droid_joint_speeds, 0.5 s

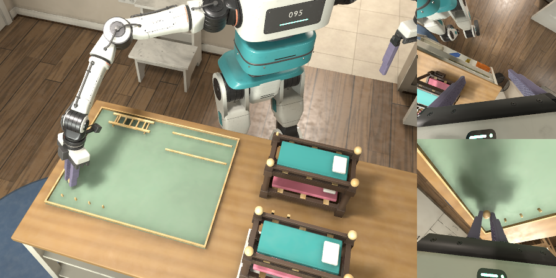R joints 71 94 -105 59 97 -45 37, 271 -822 33, 12 -32 -94, 93 36 0, 22. L joints -22 131 38 111 129 -85 41, 381 280 333, 0 0 -100, 0 100 0, 128. Torso joints 369. Base. Camera 1118 -607 1235, -57 19 -80, 31 95 0

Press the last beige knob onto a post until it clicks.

[0.28, 0.40, 0.23, 0.92, -0.56, -0.39, 0.26, 0.92, -0.01, 0.00, 0.00, 0.00, 0.00, 0.01, 0.00, 0.00, 0.002, 0.000, 0.000, 0.000]
